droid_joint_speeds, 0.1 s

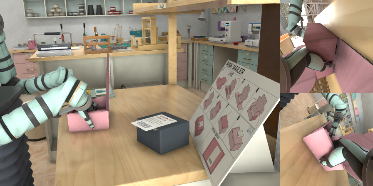R joints 17 16 -10 106 84 -92 -43, 442 -103 805, 31 18 -93, 2 98 19, 18, tips 14 25 104, 17 57 105, 4 54 105. L joints 8 18 -20 114 55 -57 -68, 457 92 800, 75 -5 -66, 0 100 -7, 0, tips 13 -34 104, 18 -44 104, 2 -43 105. Torso joints 242. Base. Camera 458 -1001 1142, 17 95 -26, 98 -18 -3

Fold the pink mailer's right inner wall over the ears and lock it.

[-0.03, 0.01, 0.04, -0.02, 0.05, 0.03, -0.08, 0.99, 0.008, 0.052, -0.017, 0.000, -0.035, -0.010, 0.000, -0.018, -0.003, 0.00, 0.00, 0.00, 0.00, 0.00, 0.00, 0.00, 1.00, 0.000, 0.000, 0.000, 0.000, 0.000, 0.000, 0.000, 0.000, 0.000, 0.000, 0.000, 0.000, 0.00]
